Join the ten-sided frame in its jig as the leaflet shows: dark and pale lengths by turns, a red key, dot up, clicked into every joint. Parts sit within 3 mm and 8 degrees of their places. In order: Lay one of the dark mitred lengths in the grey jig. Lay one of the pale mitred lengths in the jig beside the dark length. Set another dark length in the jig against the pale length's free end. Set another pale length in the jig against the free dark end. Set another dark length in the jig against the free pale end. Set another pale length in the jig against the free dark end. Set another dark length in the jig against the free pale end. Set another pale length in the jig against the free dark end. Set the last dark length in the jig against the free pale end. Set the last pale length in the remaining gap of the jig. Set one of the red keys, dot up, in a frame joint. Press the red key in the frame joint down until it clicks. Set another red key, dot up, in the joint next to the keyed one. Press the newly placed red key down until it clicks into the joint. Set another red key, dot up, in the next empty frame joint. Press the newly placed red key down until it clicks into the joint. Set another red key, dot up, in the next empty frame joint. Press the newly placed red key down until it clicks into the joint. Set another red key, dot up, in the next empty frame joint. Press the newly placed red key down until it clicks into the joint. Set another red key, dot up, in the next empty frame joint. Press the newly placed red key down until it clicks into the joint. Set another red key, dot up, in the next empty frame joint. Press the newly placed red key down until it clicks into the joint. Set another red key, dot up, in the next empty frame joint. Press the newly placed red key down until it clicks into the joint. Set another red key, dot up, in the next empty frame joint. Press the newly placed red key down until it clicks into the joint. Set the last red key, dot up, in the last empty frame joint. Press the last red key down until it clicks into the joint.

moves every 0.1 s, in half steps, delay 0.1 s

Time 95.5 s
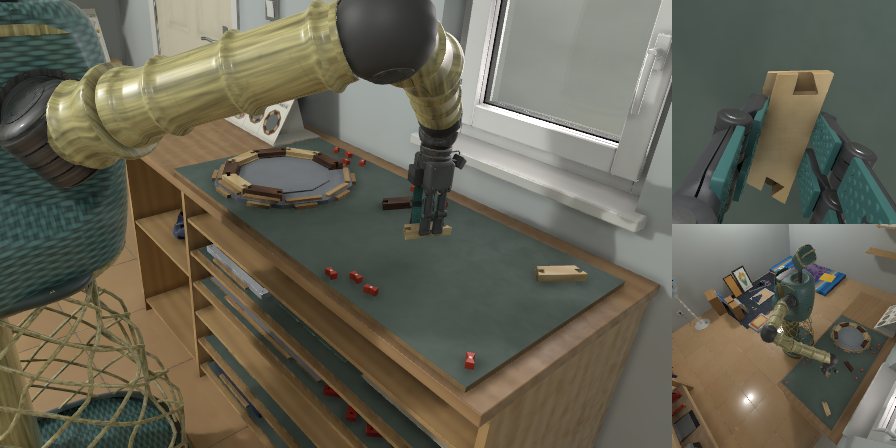C527 R552631515500600499530499405033e518519415

R416500572500498500500e504478558
R417500571500498500500e504478563
R416498573501498502500e503478567
R416498573503498501500e502480570
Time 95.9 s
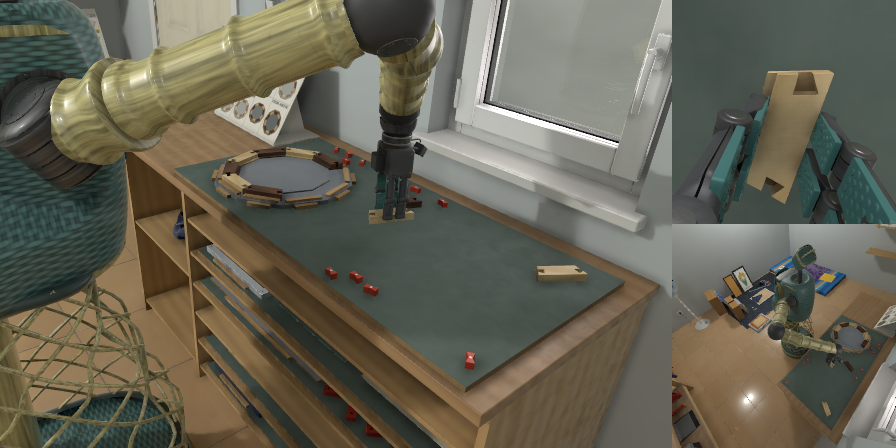C527 R534631530500600499531499405033e519514429

R418500573e501482572
R418500573501498502500e499484577
R416500572501496502500e496484580
R417498571e493484579
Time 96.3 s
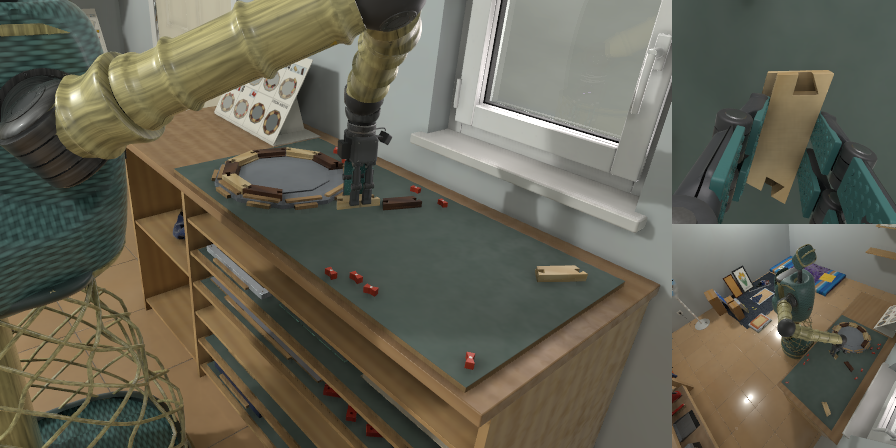C527 R516631546500600499533500406033e518510447

R417498571e490486583
R417500571500498500500e487488586
R419500568e484490585
R427502563501498502500e485494576
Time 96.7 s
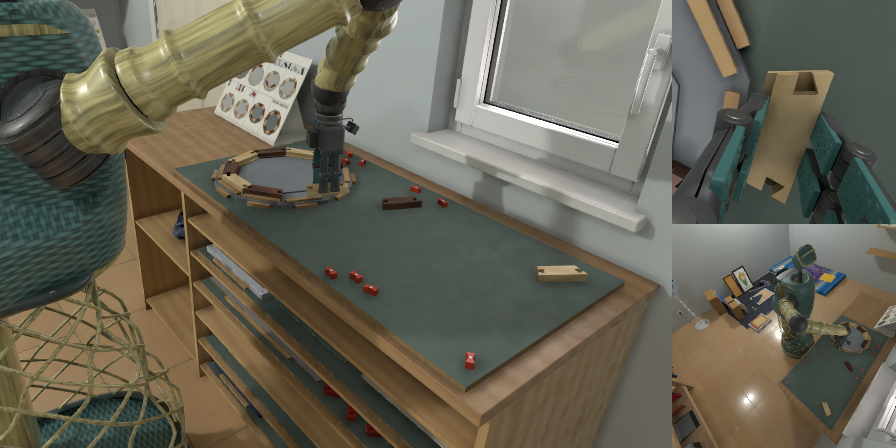C527 R498631561500600499534499406033e515507466

R440508550503498501500e487500564
R462518531e494506543
R482522515500498500500e500510528
R496514506
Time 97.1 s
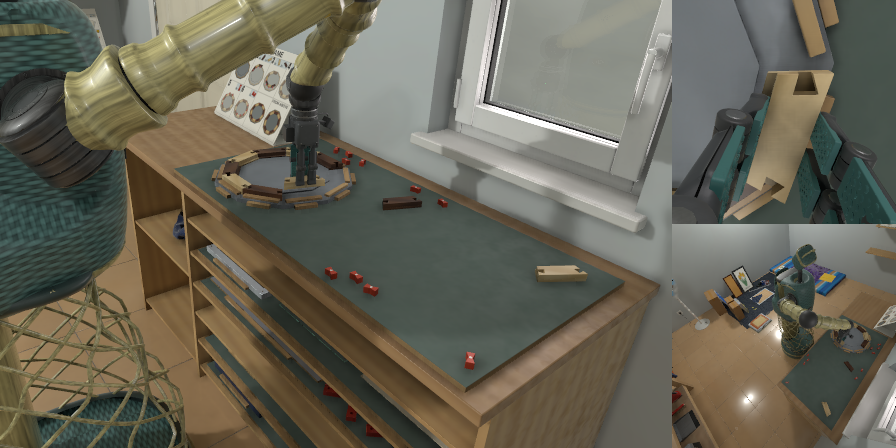C527 R487634571500600500535500406033e513507477

hold
hold
hold
hold
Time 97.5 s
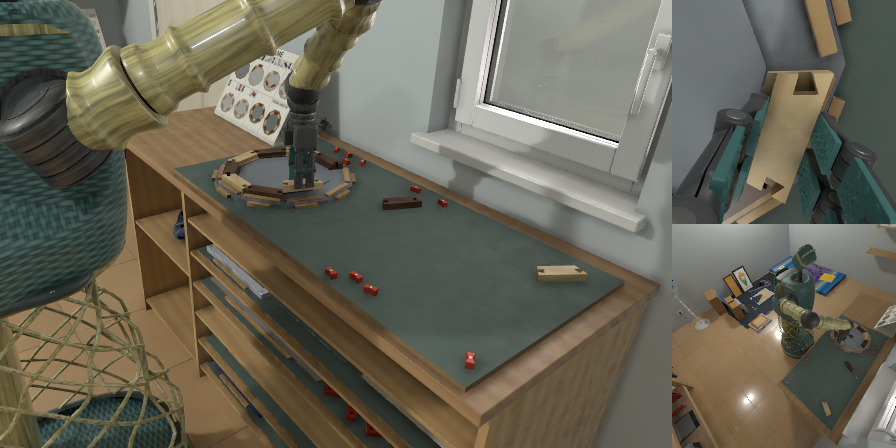C527 R487635571500600500536500407033e513508477

hold
R501500497
hold
hold
hold
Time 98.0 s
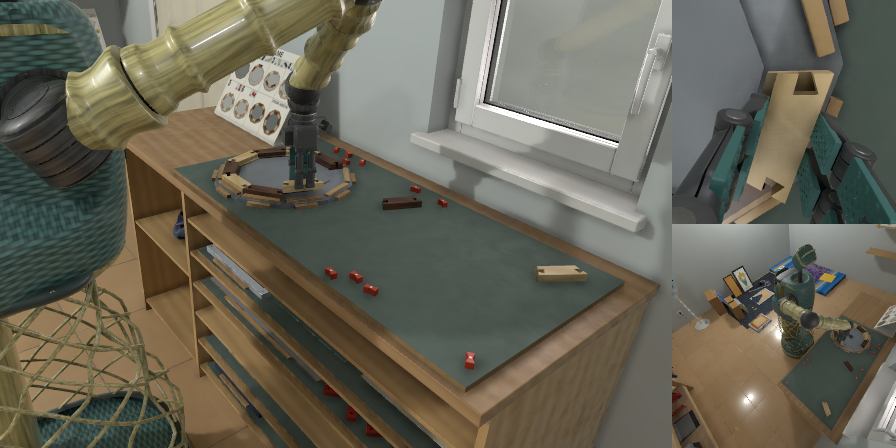C527 R487635571500600500536500407033e513508477

R499508503
R499518503
R499524503
R497522503502498499500
